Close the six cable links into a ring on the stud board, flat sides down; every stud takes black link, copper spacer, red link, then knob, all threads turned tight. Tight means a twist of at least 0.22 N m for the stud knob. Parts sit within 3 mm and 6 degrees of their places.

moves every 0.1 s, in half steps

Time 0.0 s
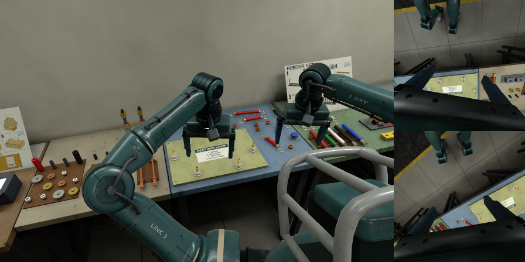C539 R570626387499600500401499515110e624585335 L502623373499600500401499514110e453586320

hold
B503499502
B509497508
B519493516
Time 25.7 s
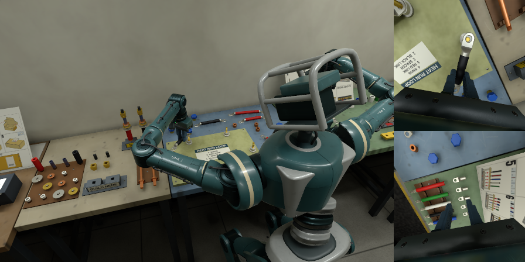C539 R645663507499600501483499598033e690633451 L473688470500600500417500555017e448640399

L500500500
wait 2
L500500500
L502504501
L502508501
L502510501
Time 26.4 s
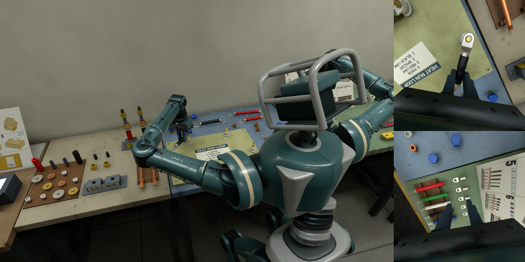C539 R645663507499600501483499598033e690633451 L473689470500600500417500555017e448640399

L500512500
L500512500
L500510500e500498500
L500510500e500496500
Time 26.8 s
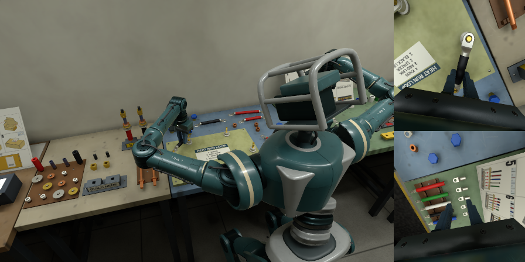C539 R645663507499600501483499598033e690633451 L473692470500600500417500555017e448641399

L500510500
L500510500
L500510500
L500510500
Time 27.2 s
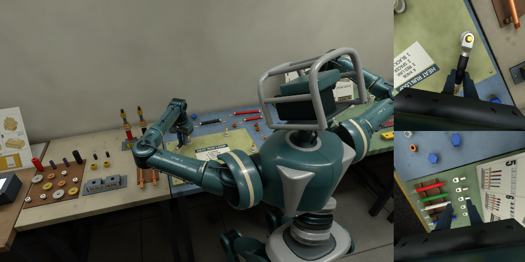C539 R645663507499600501483499598033e690633451 L473694470500600500417500555017e448642399

L500512500
L500512500
L500510500
L500510500
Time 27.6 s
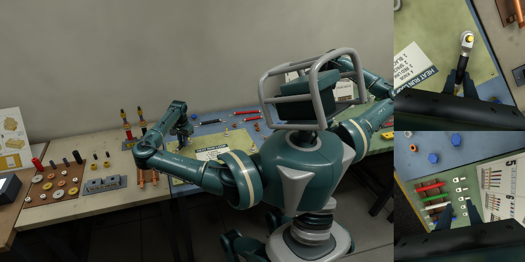C539 R645663507499600501483499598033e690633451 L473697470500600500417500555017e448643399

L500508500
hold
hold
L500502500500500500515
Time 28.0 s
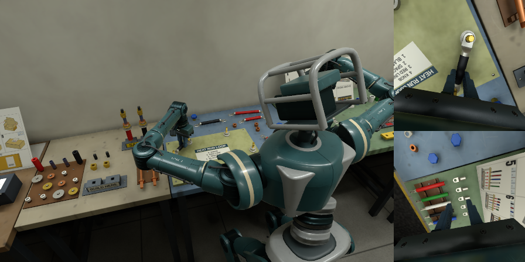C539 R645663507499600501483499598033e690633451 L473698470500600500417500555017e448643399

hold
hold
hold
L500494500
